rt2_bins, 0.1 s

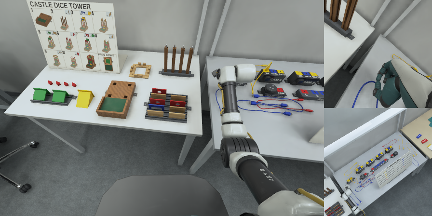R 634 -341 817, 0 -3 -100, 98 -17 0, 0, tips 18 38 105, 20 53 107, 6 44 67, -10 41 59, -22 40 54. Base. Head -1 51. Camera 99 -4 1395, 57 0 -82, -1 -100 0

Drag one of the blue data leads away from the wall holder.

0 128 128 129 128 128 128 238 128 128 128 128 128 128 128 128 130 128 128 128 128 128 128 128 128 128 128 128
